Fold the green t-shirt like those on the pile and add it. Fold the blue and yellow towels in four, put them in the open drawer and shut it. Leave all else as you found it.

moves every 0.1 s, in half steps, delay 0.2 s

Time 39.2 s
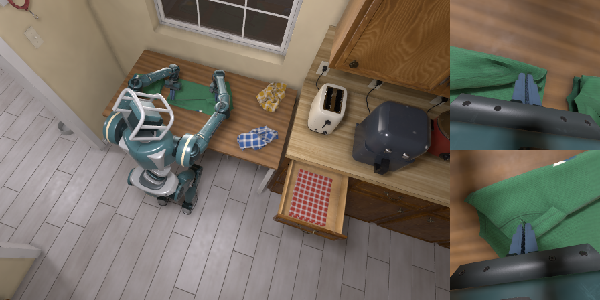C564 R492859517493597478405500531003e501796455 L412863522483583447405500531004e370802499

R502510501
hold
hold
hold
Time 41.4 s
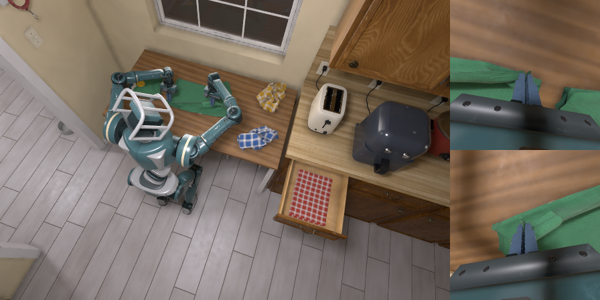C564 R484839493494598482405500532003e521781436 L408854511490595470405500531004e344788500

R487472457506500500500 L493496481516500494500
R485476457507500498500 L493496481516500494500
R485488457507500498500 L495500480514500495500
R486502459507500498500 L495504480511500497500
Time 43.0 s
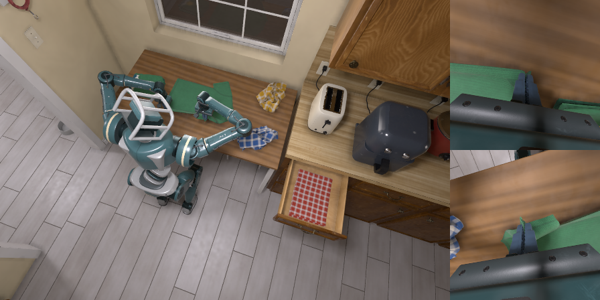C564 R475836465500600500405500531003e532779416 L404856498500600500405500531004e330782496

hold
R505504514491500502500 L503500505491500502500
R508508525484500506500 L503500511482500506500
R510512532480500507500 L504500516477500508500
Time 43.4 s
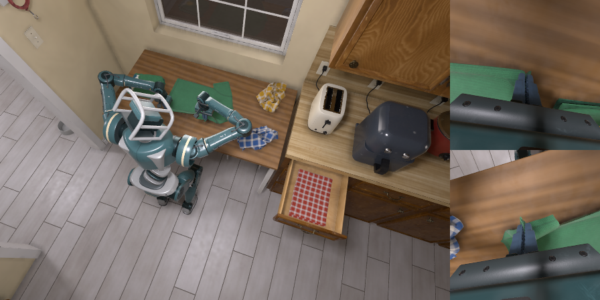C564 R475837467499600495405500531003e531779417 L404856499499600496405500531004e331783497

R511510530482500506500 L505500514478500506500
R511510530482500506500 L505500512480500507500
R511510530482500506500 L505500512480500507500
R511510530482500506500 L505498514478500506500
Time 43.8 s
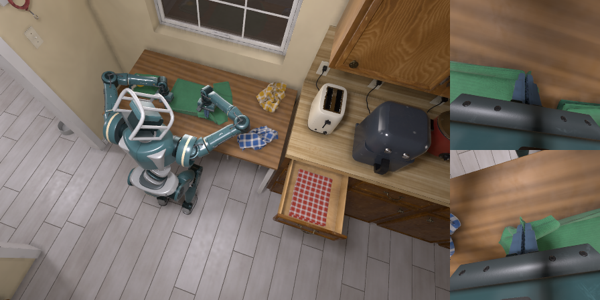C564 R477839473494598481405500531003e529781424 L405856502493598479405500531004e336785498

R511510530482500506500 L505498514478500506500
R511510530480500505500 L505498514479500509500
R509512529482500506500 L505500512479500509500
R507518527484500506500 L503502511480500507500
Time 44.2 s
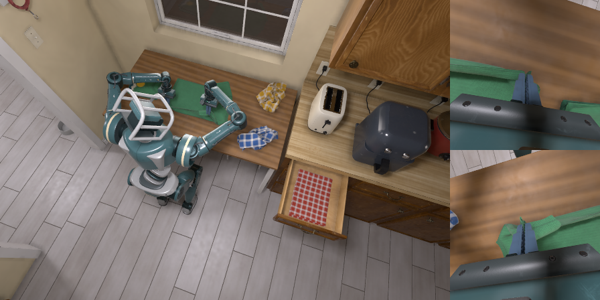C564 R480841480489594467405500531003e524783432 L407856505488592463405500531004e342788500

R508524523484500506500 L501504511482500506500
R509526521484498504500 L500506508484500506500
R507526520484498504500 L502506507484500506500
R506526522484500504500 L502506507482500506500
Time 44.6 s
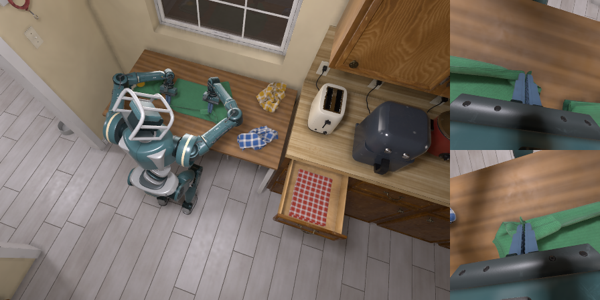C564 R481845484486589457405500531003e519788439 L407856506484586452405500531004e349792501

R506528522484500504500 L502506507482500506500
R507528520484500504500 L502506509484500506500
R507526520484500504500 L502506509484500506500
R508526523484500504500 L502506509482500506500
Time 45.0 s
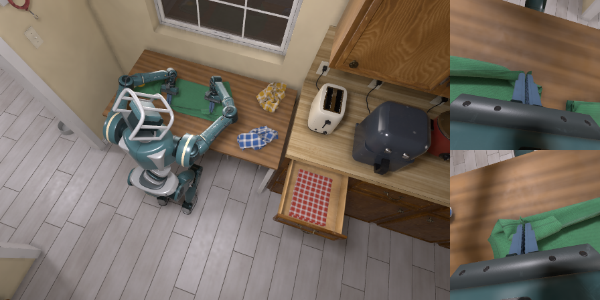C564 R483851489483583447405500531003e512793447 L408857508481579441405500531004e356796501

R506524522486500505500 L502506507484500506500
R503516513491500502500 L501504504491500504500
hold
R501500498500500500500
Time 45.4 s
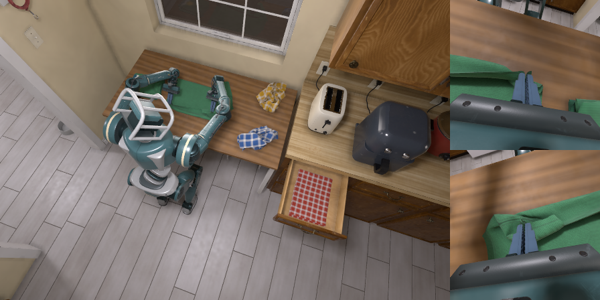C564 R484856493480576439405500531003e503799454 L408859510478571433405500531004e363801500

L500500500
hold
hold
hold
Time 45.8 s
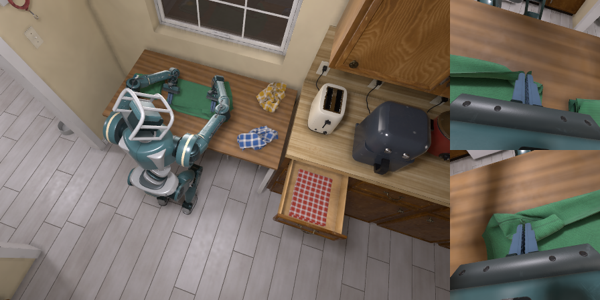C564 R484856493480577439405500531003e503799453 L408858510478571433405500531004e363801500

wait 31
R502504507502500499500 L497502503498500499500
R505508514504500499500 L496502507
R506508516506500500500 L495504509
R507508514507500498500 L495504509
R507508514507500498500 L494504509
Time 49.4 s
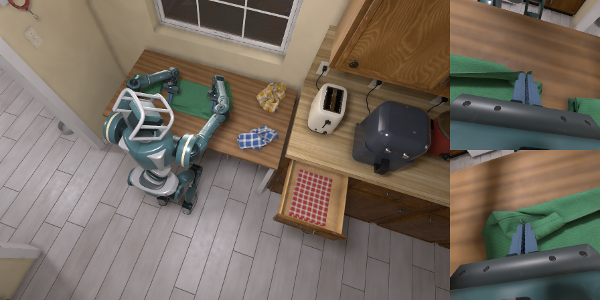C564 R485857495480578441405500531003e502799454 L407859511478571433405500531004e364801500

R505508514507500498510 L494502509499500502510
R502506509504500499508 L494502507499500502507
R501502504502500501513 L495500503500500500514
R500500500500500500500 L493500502
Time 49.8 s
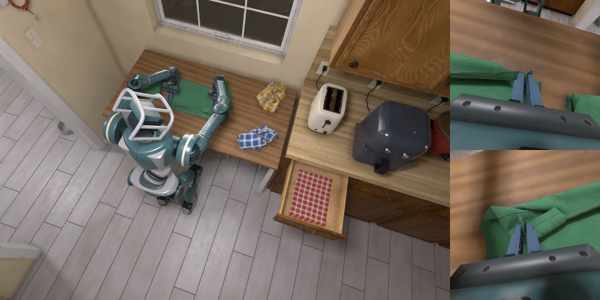C564 R486859498481581444405499531012e501799455 L406860513478570432405500531011e365802499

R500500500500500500516 L493500502500500500522
R500500500 L493500502500500500500
R500500500500500500513 L493500502500500500515
L493498502
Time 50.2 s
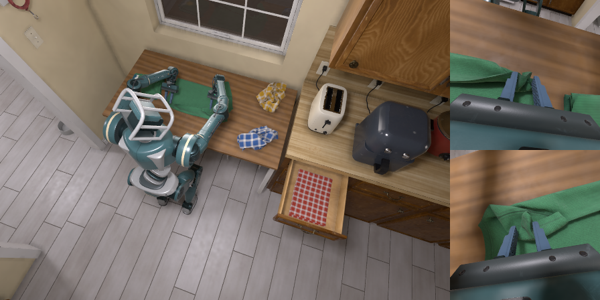C564 R486859498481581445405499531032e501799455 L405860513478570432405500531033e364802500

L493498502
L496500501
hold
hold
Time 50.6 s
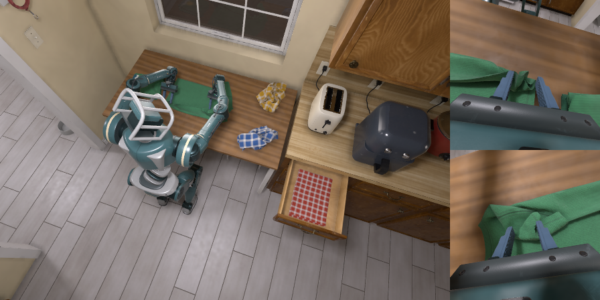C564 R486858498481581444405499531043e501799455 L403859513478570432405500531044e363802500

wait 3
R503486511507500496500 L503486511509500496500
R506472524516500494500 L507474520518500494500
R507464529520500493500 L508466525522500494500
R507464527520500493500e510460494 L508466525525500492500e478454505
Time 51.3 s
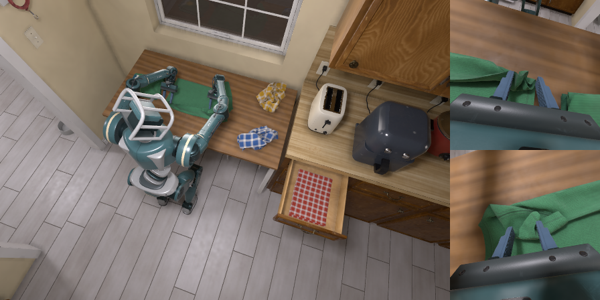C564 R486857500483583448405500531043e501797455 L404858515479574436405500531044e361799500

R504458516520500493500e523454485 L507458520527500491500
R498450506520500493500e534458472 L507448514527500491500
R498444499520500493500e537462471 L507442512529500491500
R498444501520500493500e531460469 L507442514529500491500
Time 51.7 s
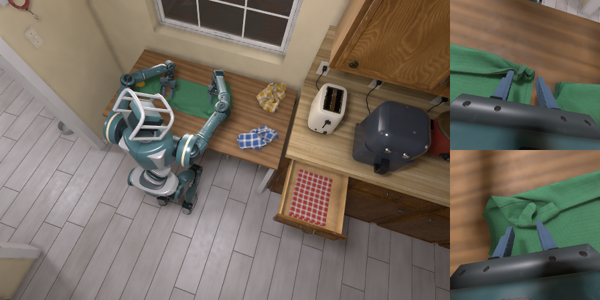C564 R487848504488591461405500531043e506788451 L405849520484586451405500531044e354789500

R498446501520500493500e524458471 L505444514530500489500
R496444501520500495500 L505442514530500489500
R496444501520500495500 L505440514529500491500
R498448501520500495500 L505444512527500491500
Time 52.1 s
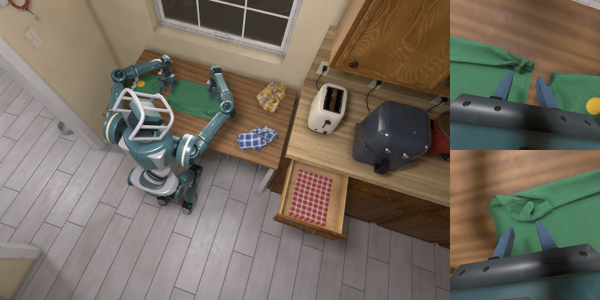C564 R487836504493597475405501531043e512779445 L407837523491595471405500531044e346778499

R500468500514500495500 L504466507518500494500
hold
hold
hold
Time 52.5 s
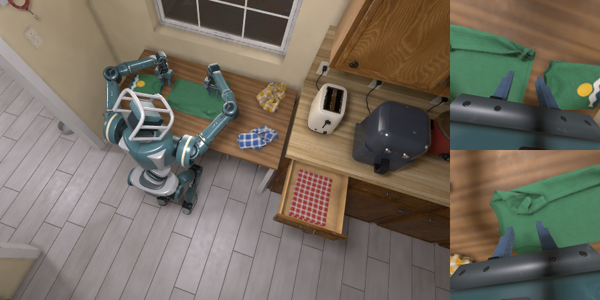C564 R486827504496599487405500531043e515775441 L408827524496599487405500531044e343773497

R492516490500502500500 L501516490502486501494
R485532479504506499497 L503532480504472501488
R481540476505508497500 L504540476506466500500
R481538476504508499500 L506538477506468500494
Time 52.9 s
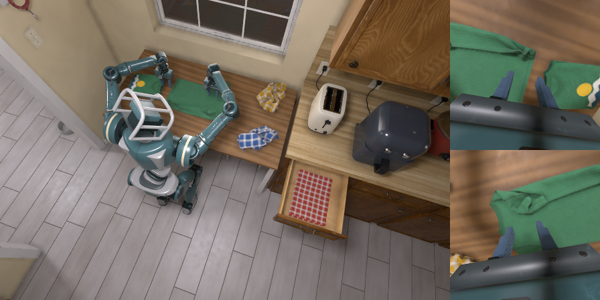C564 R485831502496599488406500533043e516776439 L408831523497599488402499521033e341774497

R481538476504508499500 L504538478506468502500
R482538474507508498496 L504540478506468502494
R482538474507508498500 L504540476506466500500
R482538474504508499500 L504538476504466499494
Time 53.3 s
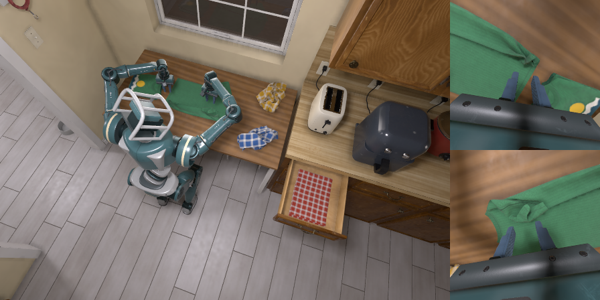C564 R481838498497600492407501538036e520779436 L409838518498600492400498500022e339776497

R482538474504506499500 L506536477504468499500e498500499
R481538476505506497496 L506538479506468502495
R483538477505508497500e506502493 L504536476506468502500
R483540477504508499500 L504540478506470500500
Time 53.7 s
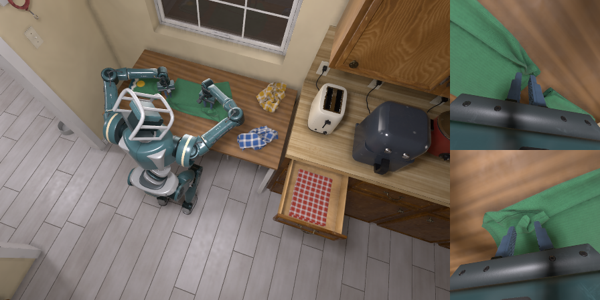C564 R477846492498600496410500543032e522781434 L410847513500600496403499476011e338776497

R490544485504504499500 L501548488504480499500
R497554495 L499554498
R500556500 L497560503
R500552500 L497554503
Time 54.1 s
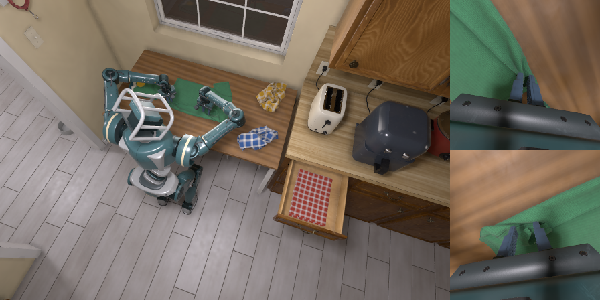C564 R474856488500600500411500547032e523784434 L410856510500600500409500459009e339780498

R500534500 L499534502
L499512502500500500497
hold
L498502499500500500506
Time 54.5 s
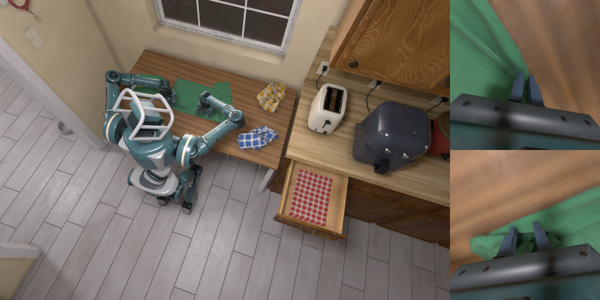C564 R474865488500600499412500547032e523788435 L410865510500600499409500459004e340784499

hold
hold
L502500501499500502497
hold
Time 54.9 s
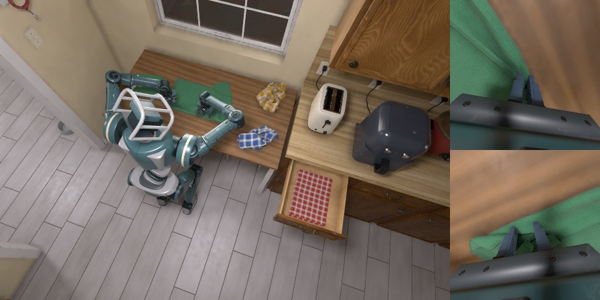C564 R474865488500600500411500547032e523788435 L410865510500600500409500459010e339784499

L500502500500500500495
L498502499500500500506
hold
hold
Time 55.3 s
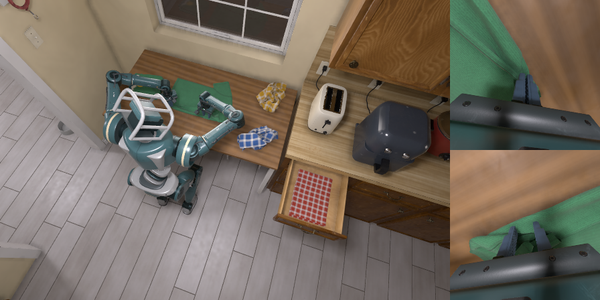C564 R474865488500600500411500546032e523788435 L410865510500600500409500459002e340784499

L502500501500500500497
hold
L500502500500500500505
hold
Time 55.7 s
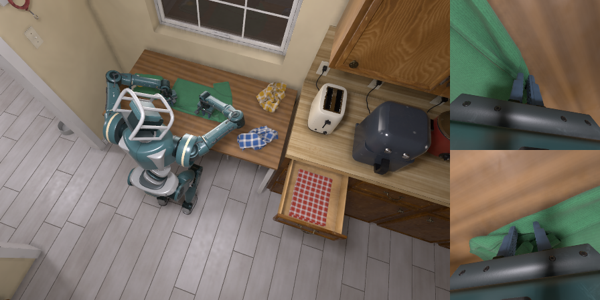C564 R474865488500600500411500547032e523788435 L410865510500600500409500459004e340784499

hold
hold
R507500512 L496500507500500500497
R512500524 L492500514
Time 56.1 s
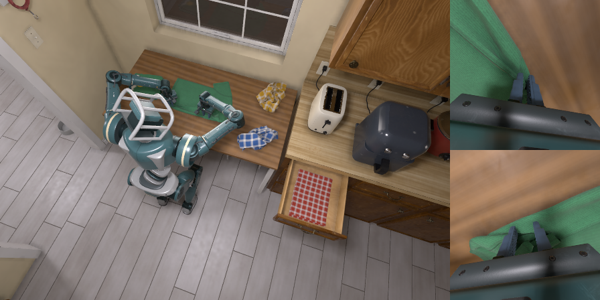C564 R474865488500600500411500547032e523788435 L410865510500600500409499459009e340784499

R513500530 L490502520
R513502530 L490502520500500500506
R515502529 L490502520
R515502529 L491502518
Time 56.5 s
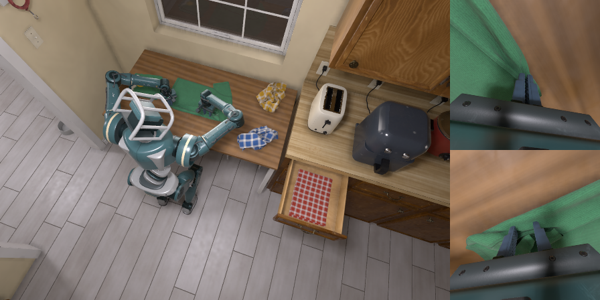C564 R477865493500600499411500546032e521789437 L408865513500600500409500459004e339784499

R513500528 L489502518
R513500528 L489502520500500500500
R513500530 L489502520
R513500530 L491502518
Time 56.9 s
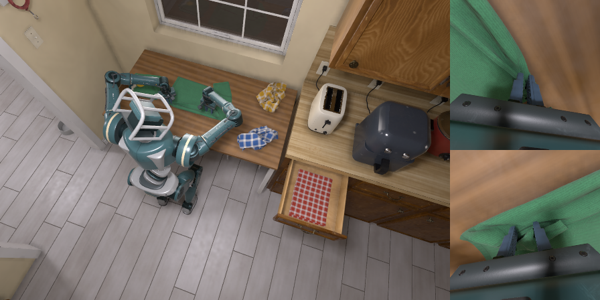C564 R480865499500600499411500547032e519790439 L406865517500600500409500459009e337785498

R515500531 L491502518
R515502529 L491502518
R513502528 L490502520
R513502528 L490502520e500498500
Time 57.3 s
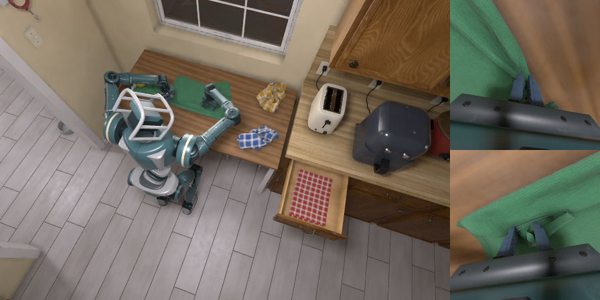C564 R483865506500600499411500546032e517791442 L405865521500600500409500459009e337785498

R513500530 L489502518e500498500
R515500529 L489500518e498498499
R513502528 L491502518
R513502530500502500500 L490502520
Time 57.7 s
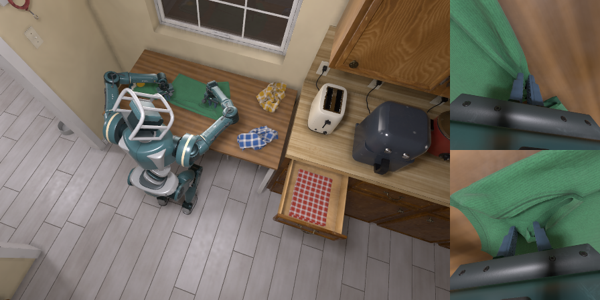C564 R486865512499600499411500547032e514792445 L402865525500600500409500459009e336785498

R513500530 L491502518
R515500529 L489502520
R513500528 L489502520
R513502528 L491502518
